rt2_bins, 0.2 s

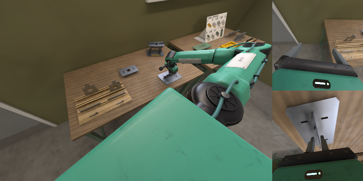R 373 -705 39, -7 -37 -93, 98 -20 0, 22. L 556 355 299, 72 -28 -63, -40 -92 -5, 110. Base. Head -41 54. Camera 109 -49 627, 45 -38 -81, -65 -76 0

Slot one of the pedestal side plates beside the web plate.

0 132 133 150 131 127 128 205 128 128 128 128 128 128 0 128 128 128 128 128
